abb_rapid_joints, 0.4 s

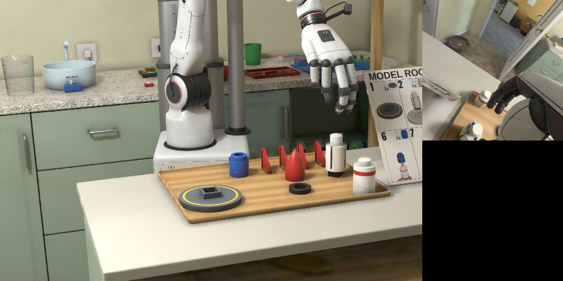R joints -45 2 98 -33 57 23, 493 395 204, -8 4 -100, 96 27 -6, 64, tips 21 24 176, 34 109 178, 9 109 177, -14 57 94, -30 55 84. Torso joints 368. Base. Camera 2207 110 602, -96 -2 -28, -1 100 -3
MoveAbsJ [-44.7,2.4,98.4,-32.6,57.4,22.8], vmax, fine, tool0;
g_MoveTo 64.1;
Set_thumb [21.5,23.8,176.1];
Set_index [33.8,109.0,177.8];
Set_middle [8.6,109.5,177.5];
Set_ring [-14.1,57.2,93.8];
Set_little [-30.2,55.3,84.5];
Set_torso [367.9];
Set_base [0.0,0.0,0.0];

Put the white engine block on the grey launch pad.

MoveAbsJ [-47.7,3.0,106.8,-41.4,48.2,37.1], vmax, fine, tool0;
g_MoveTo 64.3;
Set_thumb [21.6,23.6,176.1];
Set_index [33.7,109.4,177.5];
Set_ring [-14.2,57.3,93.2];
Set_little [-30.4,55.2,84.3];
Set_base [-0.1,0.2,0.0];
